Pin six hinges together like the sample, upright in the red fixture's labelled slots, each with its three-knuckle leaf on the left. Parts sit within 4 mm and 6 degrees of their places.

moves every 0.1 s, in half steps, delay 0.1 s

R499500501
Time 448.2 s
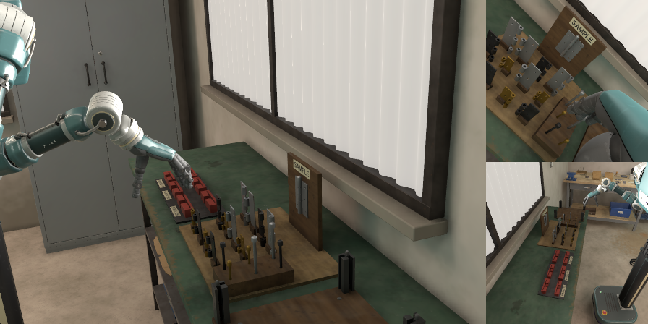C519 R447605527500600500587500549096t515488623i521606624m504606625r487607622l472604602e350581516

hold
Ri501500500r500489501l500498501
Ri502500500m501500500r500458494l502476507
Rm502500500r502436467l506446496
Rm502500500r503447447l507438468
Ri501500500r502476454l504461454
Rr501496475l501488464
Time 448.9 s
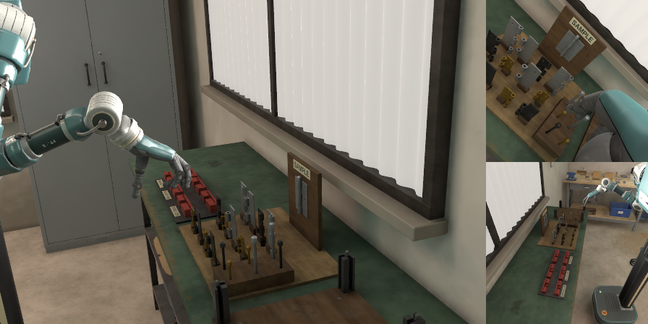C519 R447605527500600500587500549096t515488623i523606624m506606625r489543592l477552599e350581516

Rl501500483
Rr500500498l501500495
Rr500500498l501500496 B502505495
Rl500500498 B508516484
B517530468
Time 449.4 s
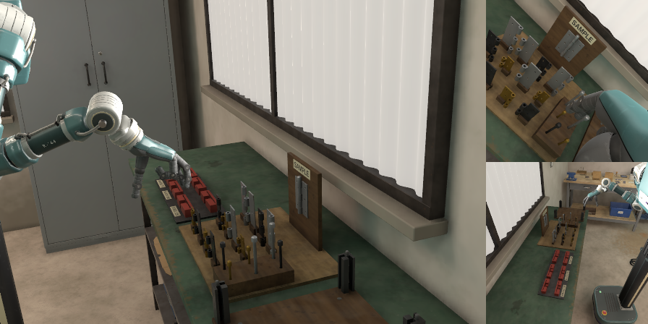C519 R447605526500600500588500548096t515488623i524605624m506606625r490540567l479539560e349581518

R498496511 B524542456
B526547451
B524544454
B519534464
B511519479
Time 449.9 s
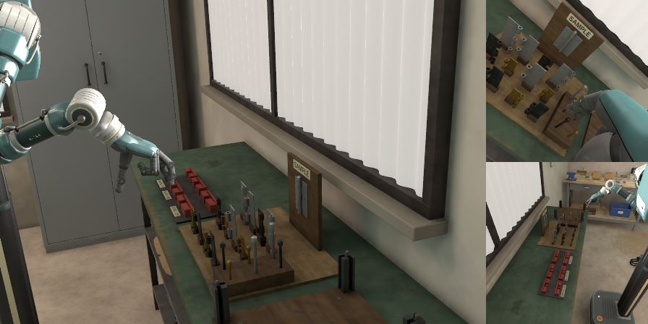C519 R435604535500600500594500534096t515488623i524605624m506606625r490540566l479539560e337581539

hold
hold
hold
hold
hold
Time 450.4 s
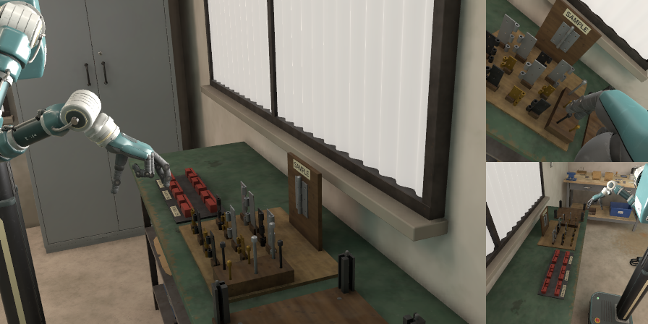C519 R434605533500600501595500532096t515488623i524605624m506606625r490540566l479539560e336581540

hold
hold
hold
hold
hold
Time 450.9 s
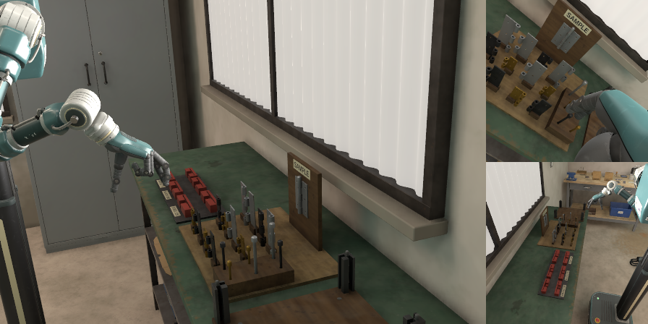C519 R434605534500600500595500532096t515488623i524605624m506606625r490540566l479539560e336581541

hold
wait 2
Re504506496
R499498501e504510493
Re505514491
Re505514491
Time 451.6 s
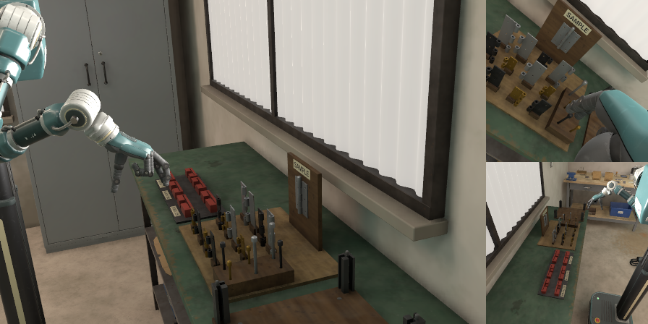C519 R434605534500600500595500532096t515488623i524605624m506606625r490540566l479539560e337583540

Re507516490
Re508518488
Re508520488
Re509522487
Re511524485
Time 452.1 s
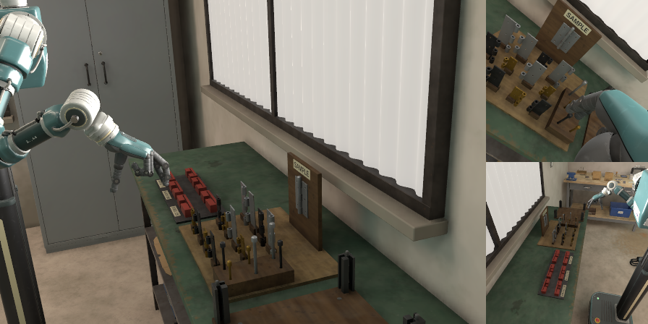C519 R434605534500600500595500532096t515488623i524605624m506606625r490540566l479539560e338588537

Re514526485
Re514526485
Re515528484
Re516528482
R499498501e516528482
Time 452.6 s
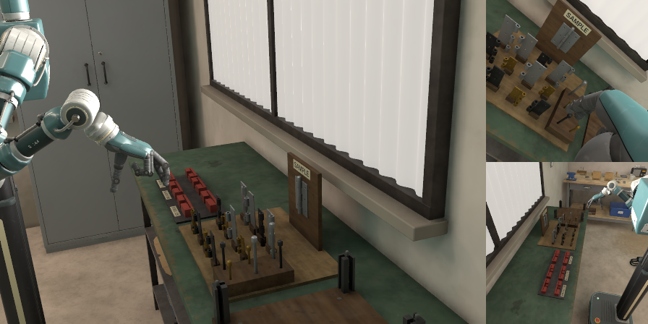C519 R434605534500600500595500532096t515488623i524605624m506606625r490540566l479539560e341595534

Re516528482
Re518528481
Re521528481
Re519528482
Re519526482
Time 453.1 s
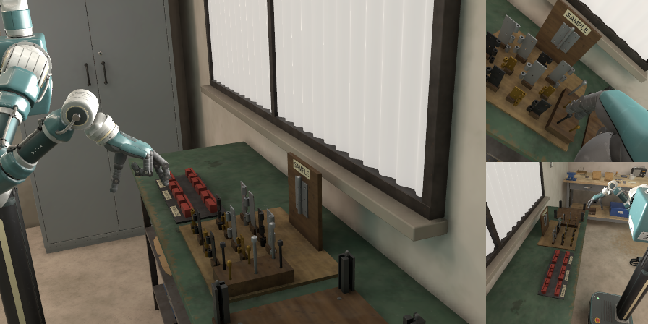C519 R434605534500600500595500532096t515488623i524605624m506606625r490540566l479539560e344601530

Re519526482
Re522526482
Re522526482
Re522524482
R499498501e522524482
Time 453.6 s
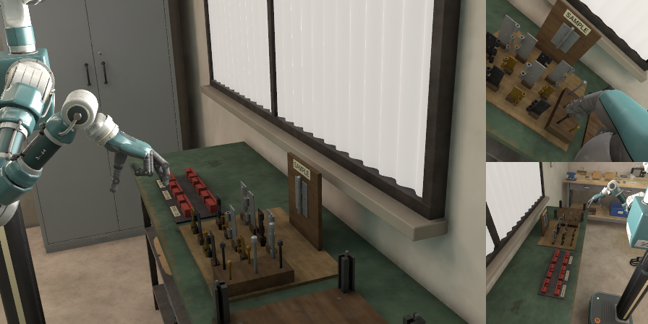C519 R434605534500600500595500532096t515488623i524605624m506606625r490540566l479539560e351609525

Re522524482
Re523524484
Re522522485
R499500501e519520485
R499500501e519518485
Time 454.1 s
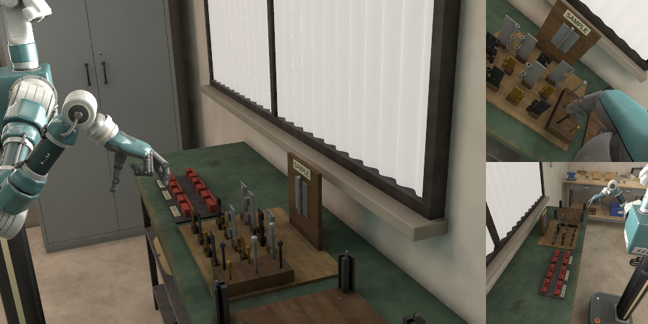C519 R434604534500600500595500532096t515488623i524605624m506606625r490540566l479539560e356615521

Re521518487
Re521518487
Re521518487
Re521518487
Re518514489
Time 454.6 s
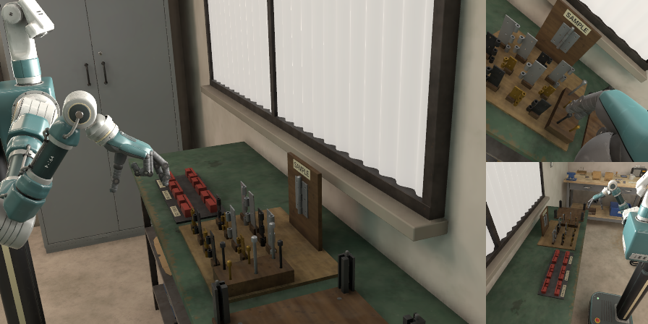C519 R434605534500600500595500532096t515488623i524605624m506606625r490540566l479539560e362619517

R499500501e512512492
Re510510495
Re508510494
hold
Re506506497
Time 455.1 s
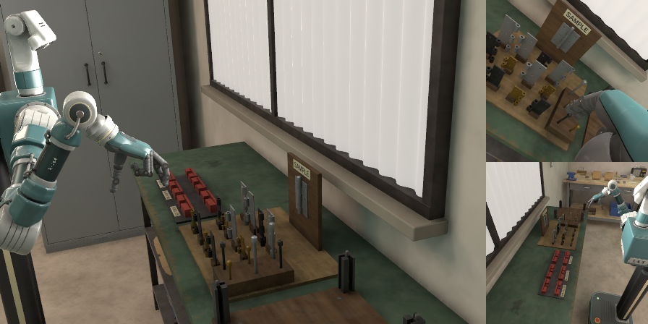C519 R434605534500600500595500532096t515488623i524605624m506606625r490540566l479539560e364621516

hold
Re503506500
hold
hold
hold
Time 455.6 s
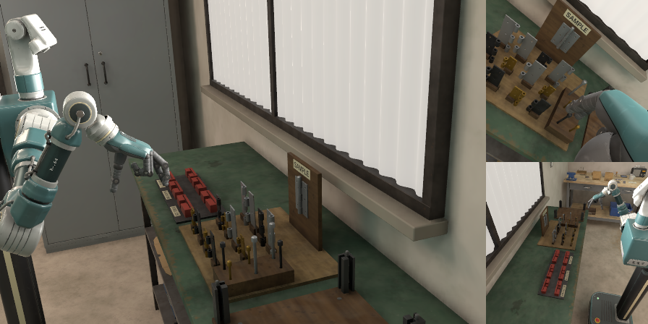C519 R434605534500600500595500532096t515488623i524605624m506606625r490540566l479539560e366622515

hold
R500502503
R503504506
R507504510503500500500
R512506514504500501500e510508504
R516508518506500500500e516510507
R521512522507500501500e517512508
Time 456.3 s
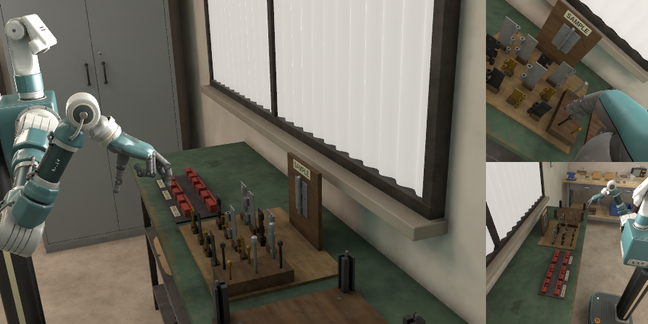C519 R436606536499600502595500532096t515488623i524605624m506606625r490540566l479539560e367623516

R525514526507500501500e520510508
R529514530509498503500e524508509
R534516537509498503500e526510510
R537516543510498501500e529512513
R538518547510498501500e532514516
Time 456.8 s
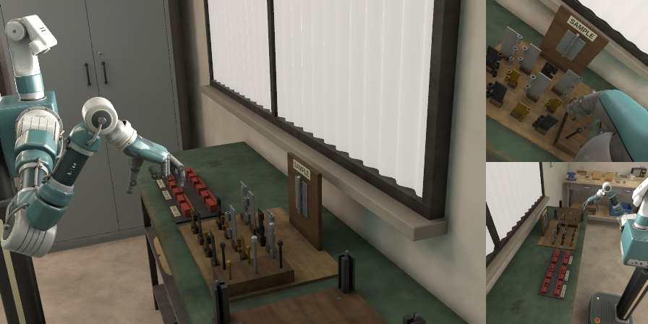C519 R444610544497600509594500533096t515488623i524605624m506606625r490540566l479539560e374625518

R541516549511498502500e535512516
R543516556511498502500e536510517
R543516562509496503500e540506518
R545516566509496503500e540510521
R545514569509496503500e543506521
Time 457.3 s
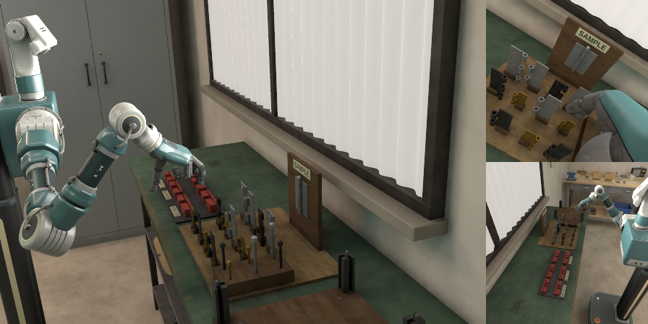C519 R454614556494598517594499535096t515488623i524605624m506606625r490540566l479539560e382626521

R542512575509496503500e545502522
R542510578506496503500e546496521
R540510581504498501500e546496524
R537508581504498501500e546494524
R536508582503496500500e546488524
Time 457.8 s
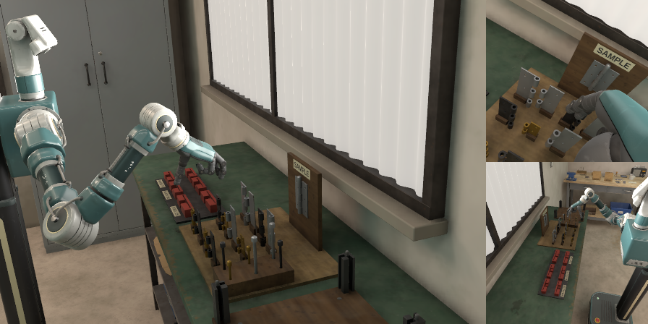C519 R466618577490597523592501539096t515488623i524605624m506606625r490540566l479539560e396624528

R534508581e543488524
R531506578500498500500e542482523
R528506575499498501500e542476520
R525506573497498500500e540472518
R524506568494500497500e536472517
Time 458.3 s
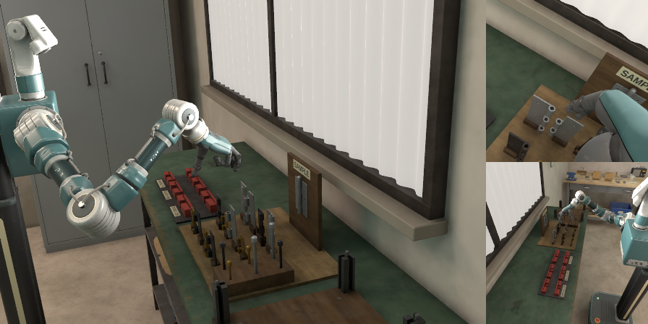C519 R475620597487597522591503541096t515488623i524605624m506606625r490540566l479539560e408618533

R522506564496500496500e532468516
R520508557493502496500e529466513
R517508549493502496500e526464510
R518508542493502496500e526466513
R518506536493502496500e522464509
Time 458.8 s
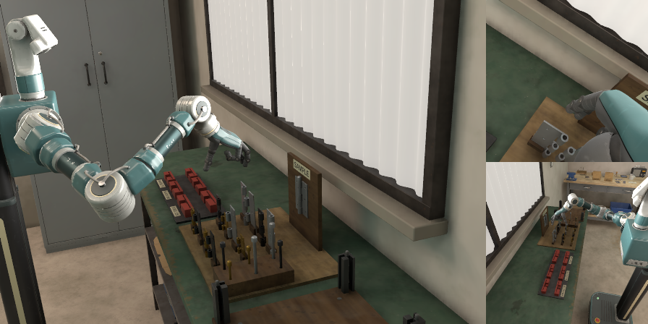C519 R481623612490598516591503541096t515488623i524605624m506606625r490540566l479539560e417610538

R515508531491504495500e520464511
R515506525491504495500e516464507
R515506519491504495500e514468508
R515506514493504493500e512466505
R514506508493506493500e509468503
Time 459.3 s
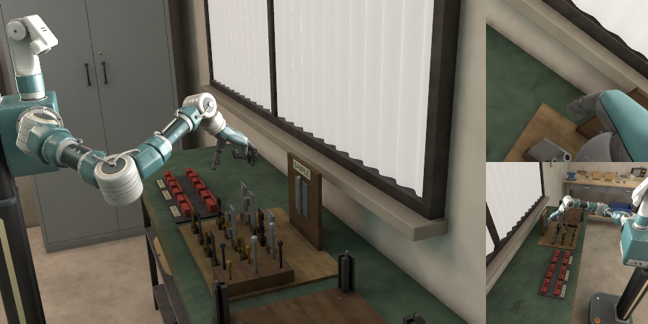C519 R486625618493599509592503538096t515488623i524605624m506606625r490540566l479539560e421602540

R513504504493506493500e509470505
R513502504493504496500e507474504
R510504504494502497500e504476501
R508504500496504496500e501482499
R507500498496504496500e500482497
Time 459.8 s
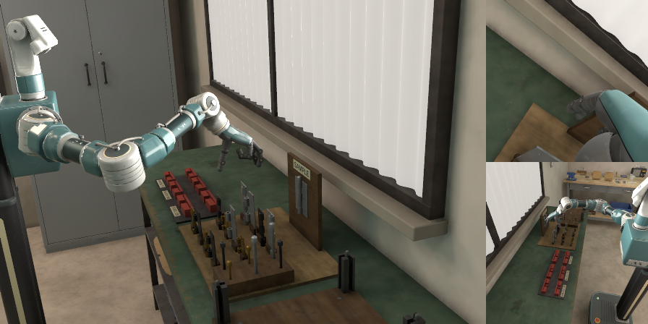C519 R490626619497600503594502534096t515488623i524605624m506606625r490540566l479539560e423595541

R506500497496502496500e503488503
R504498498497502497500e501492501
Re500498500
R499500501
hold
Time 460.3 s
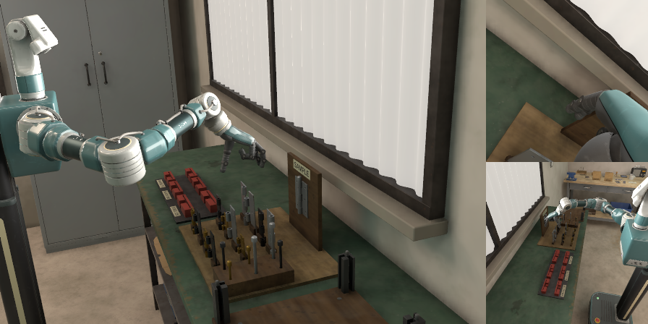C519 R492627618500600500595500532096t515488623i524605624m506606625r490540566l479539560e423592541

hold
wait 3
R494496503
hold
hold
hold
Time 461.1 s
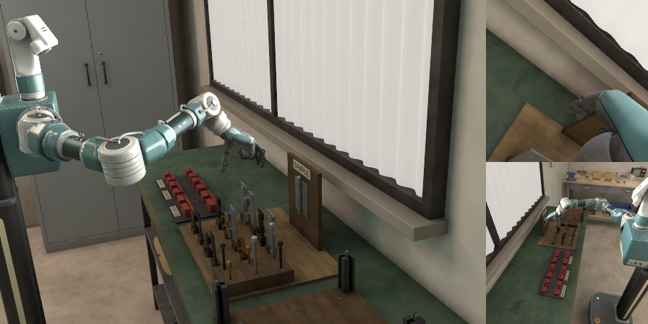C519 R492627618500600500595500532096t515488623i524605624m506606625r490540566l479539560e423592541

R496512502t500503501i500494501m500497500
R494526503t500508501i500489501m500492500
R494532503t500512501i500486501m500488500
R496524502499500499500t500511501i500488500m500488500
R496512502t500512500i500489500m500488500
Rt500512500i500489500m500488500
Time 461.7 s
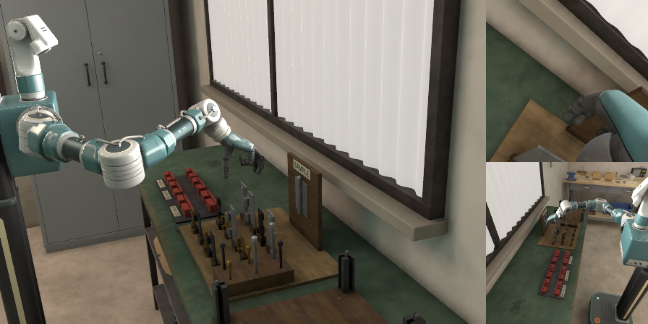C519 R491632618500600500595500532079t515499624i524591626m506595625r490540566l479539560e423594541

Rt500511500i500489500m500488500
Rt500511500i500489500m500488500
Rt500510500i500488500m500488500
Rt500510500i500488500m500488500
R499500501t500509500i500489500m500488500
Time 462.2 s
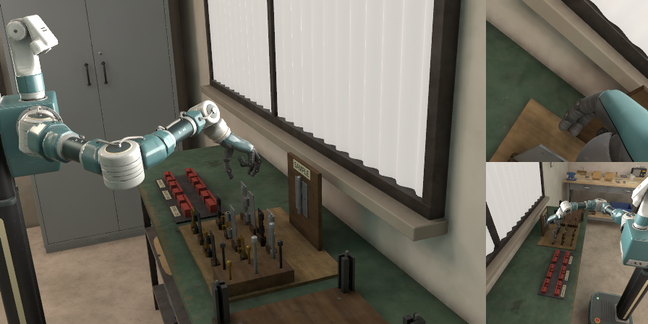C519 R491632618500600500595500532045t515515625i524574626m506577625r490540566l479539560e423594541

Rt500510500i500494500m500493500
Rt500510500i500496500m500495500
Rt500504499i500496499m500497499
Rt500501500i500499500m500499500
Rt500502499i500499499m500499499
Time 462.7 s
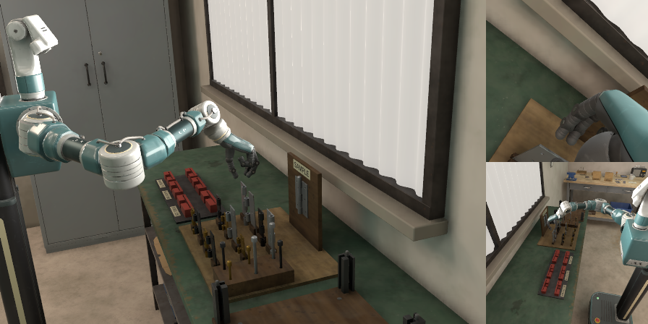C519 R491633618500600500595500532019t515529624i524562625m506564625r490540566l479539560e423594541

R497504500t500499500i500501500m501500500
R499520499t500503500i500499500m500499500
R497536497500498500500t501509498i499496499m500496499r500501498l500500498
R497548497t501515496i499493498m499493498r500500497l501500497
R499548499t500499500i500502500m500500501r500501500l501500500
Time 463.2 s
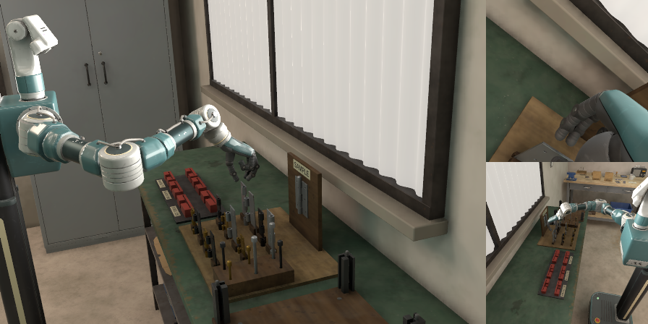C519 R491637618500600500595500533015t515531624i523561625m506563625r490540566l478539559e422595541

R499540501t499494502r500500502l500500502e497506497
R497528503r500500502l500500502e499504499
hold
R497504500
Rt500502500m500498500
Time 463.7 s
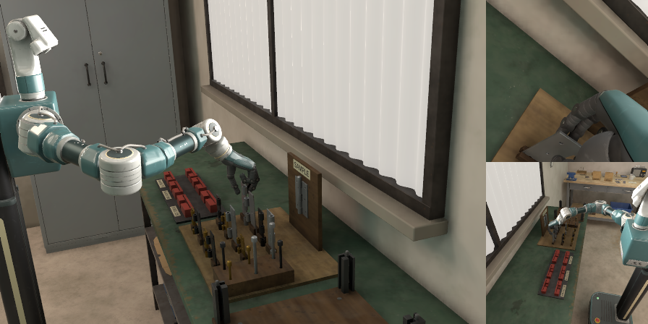C519 R491646618500600500594500533017t515531625i523563625m506563626r490540566l479539560e422598540

Rt500506500i500496501m500494500
Rt500506500
Rt500506500i500495500m500494500
Rt500505500i500493500m500494500
Rt500505500i500493500m500494500
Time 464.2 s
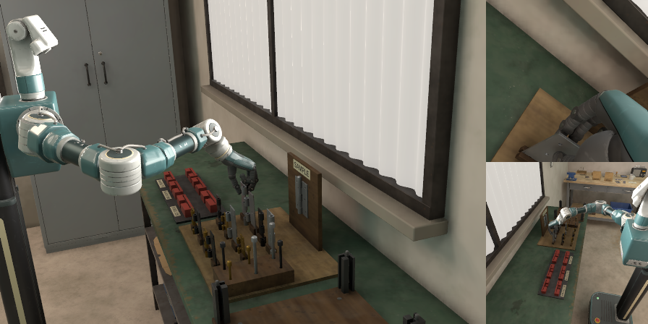C519 R491646618500600500594500533006t515536625i524559626m506557626r490540566l479539560e422598540

Rt500505500i500494500m500499499
Rt500504498i500498498m500497498
Rt501510496i499496498m500495497r500500498l500500498
Rt502514494i498494497m499492496r500500497l501500497
Rt502514494
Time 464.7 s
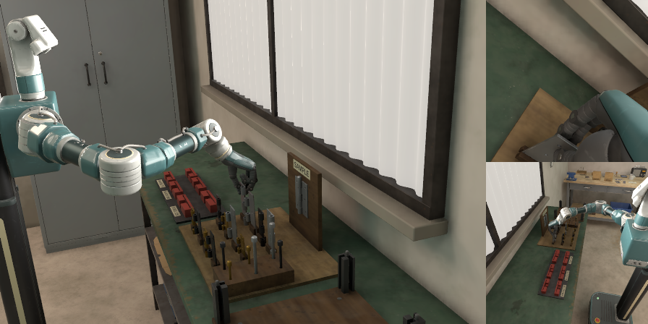C519 R491646618500600500594500533000t515539625i524554626m506554626r490540566l479539559e422598540

Rt501514495i498493497m499492496r500500497l501501497
R496482502r500500497
R496464502l500500498
R499454501r500500497l500500498
R499456501
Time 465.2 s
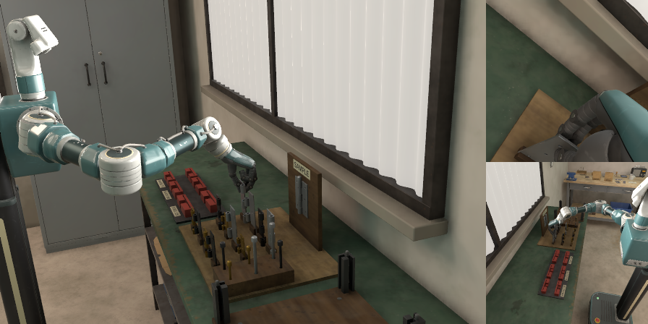C519 R491643618500600500594500533000t515540624i523553625m506553625r490540561l479540555e422597540

R499470501r500501497l500501498
hold
hold
Rr500501498l500501498
R496496502
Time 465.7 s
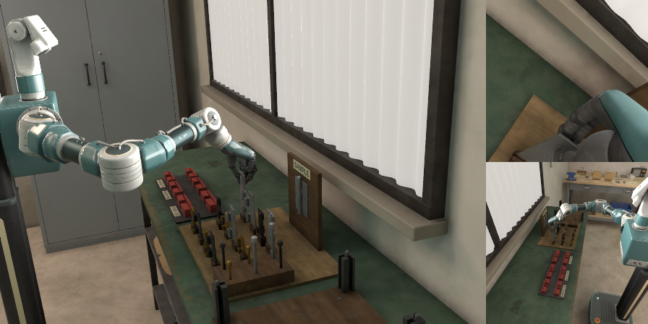C519 R492637618500600500594500533000t515540624i523553625m506553625r490541558l479541553e422595540

R490488510
R482476522i499494498r499501499
R466472545
R449476567499500499500
R439482583e527494539
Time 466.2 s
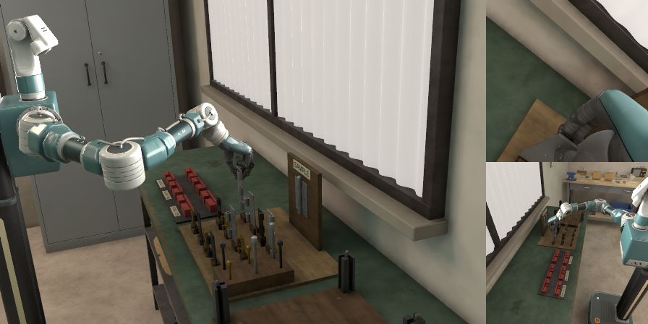C519 R488634622500600500594500533000t515540624i524554625m506553625r490542556l478541551e423595542

R437486586e530492547
R435488587497498497500
R435488587
R435488587
R434488586499498499500
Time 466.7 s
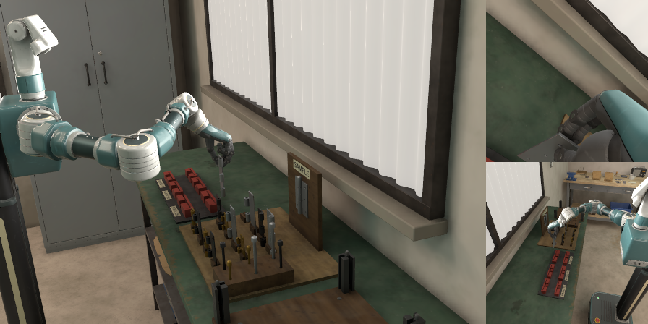C519 R471630646502600498594499534000t515540624i524554626m506553625r490542556l478541551e433594558

R439492580e527494574
R447498568
R462506549
R474514531
R486516515
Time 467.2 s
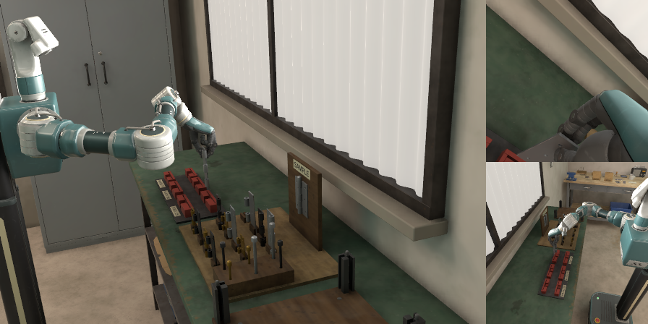C519 R459630663502600498594499534000t515540624i524554626m506553625r490542556l478541551e438594573

R495512506
R497506503
R499506501
hold
R497500500
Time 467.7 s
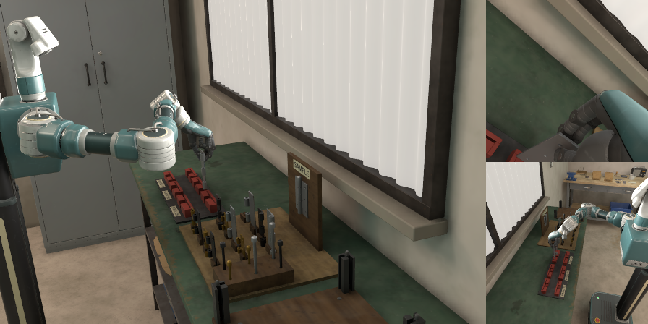C519 R458634664502600498594499535000t515540624i524554626m506553625r490542556l478541551e438595573

hold
hold
hold
R499500501
R500504500
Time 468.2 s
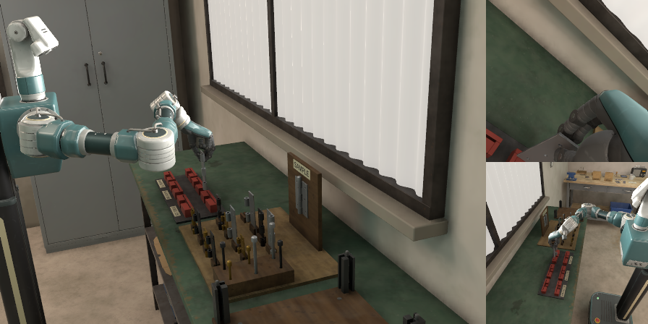C519 R458634664502600498594499535000t515540624i524554626m506553625r490542556l478541551e438596573

R500508497
R501508496
R501508496
R503508497501500499500
R503508497501498499500
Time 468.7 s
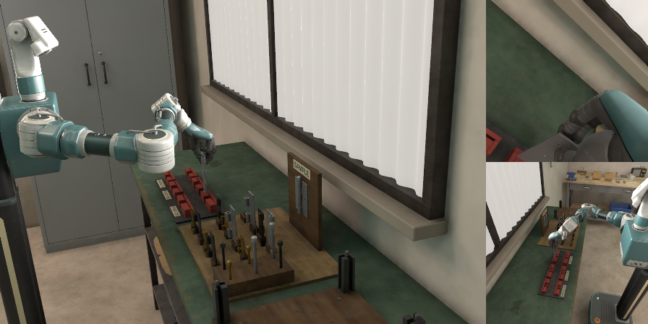C519 R459636663502600498594499535000t515540624i524554626m506553625r490542556l478541551e437597572

R500508497
R499506499
R500504500
R501504501
R501508499
